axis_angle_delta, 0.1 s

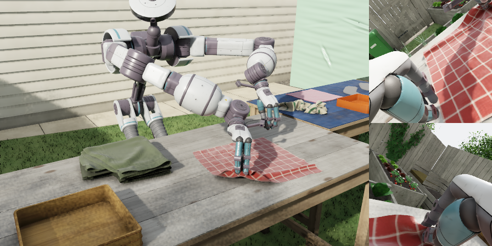R 1034 -114 858, 39 -32 -86, 68 -53 51, 0, tips 21 45 154, 31 62 155, 5 57 153. L 792 237 877, 10 0 -99, -98 14 -10, 4, tips 22 -45 154, 30 -71 155, 6 -70 154. Base. Camera 1803 -798 1383, -81 48 -33, 52 86 -2

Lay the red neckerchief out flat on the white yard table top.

right position: -0.2 0.2 -0.1; rotation: -0.57 -0.80 0.18 7.9; gripper: 0.0; thumb: 0.4 3.2 -1.4; index: -0.3 -2.1 -1.0; middle: 0.1 -0.7 -0.4
left position: 0.0 0.0 0.0; gripper: 0.5; thumb: 0.0 0.0 0.0; index: 0.0 0.0 -0.1; middle: 0.0 0.0 0.0
base: 0.0 0.0 0.0
